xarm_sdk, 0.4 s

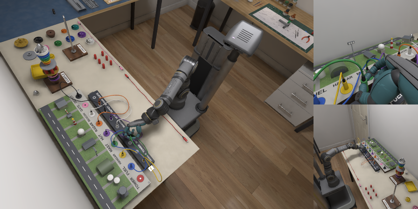R 575 127 83, 64 48 -61, 61 -79 2, 2, tips 15 29 90, 15 49 92, 5 38 53. Base. Camera 805 411 987, -43 -33 -84, -75 65 13
arm.set_servo_cartesian([574.6, 127.3, 83.3, 178.0, -52.7, 39.2])
arm.set_gripper_position(22)
arm.move_thumb(14.6, 28.8, 90.2)
arm.move_index(15.3, 49.2, 91.8)
arm.move_middle(5.2, 37.8, 52.8)
base.move(0.0, 0.0, 0.0)

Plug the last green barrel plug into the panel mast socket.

arm.set_servo_cartesian([578.5, 127.2, 61.6, 179.4, -54.2, 37.6])
arm.set_gripper_position(0)
arm.move_thumb(14.7, 31.9, 89.1)
arm.move_index(16.1, 45.2, 89.8)
arm.move_middle(5.2, 37.4, 53.1)
